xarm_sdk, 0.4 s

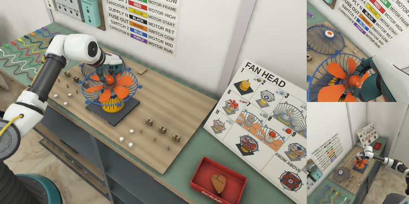R 489 -460 166, 0 1 -100, 100 -5 0, 27, tips 15 26 124, 24 67 125, 6 68 125, -10 42 56, -22 42 51. Base. Camera -35 -890 731, 62 29 -72, 44 -90 1
arm.set_servo_cartesian([489.2, -459.7, 166.2, 179.9, -0.4, 87.3])
arm.set_gripper_position(236)
arm.move_thumb(15.0, 25.9, 124.1)
arm.move_index(23.9, 67.3, 125.2)
arm.move_middle(6.5, 67.8, 125.0)
arm.move_ring(-9.7, 42.0, 56.1)
arm.move_little(-21.8, 41.9, 50.8)
base.move(0.0, 0.0, 0.0)

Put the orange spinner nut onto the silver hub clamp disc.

arm.set_servo_cartesian([488.7, -460.9, 163.8, 180.0, 0.1, 50.0])
arm.set_gripper_position(107)
arm.move_thumb(16.5, 41.8, 120.1)
arm.move_index(22.5, 60.0, 123.6)
arm.move_middle(6.1, 60.0, 122.8)
arm.move_ring(-9.9, 41.8, 56.4)
arm.move_little(-21.4, 41.9, 50.7)
